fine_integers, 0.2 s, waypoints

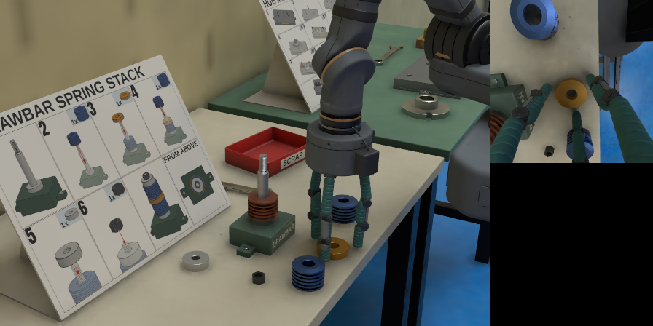R 321 179 21, 0 1 -100, -80 -59 0, 68. Camera -71 1151 631, 45 -79 -41, -87 -50 0
32108,17884,2054,-27991,14137,15,6768

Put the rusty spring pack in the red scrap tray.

32108,17885,5454,-27992,14132,14,6767
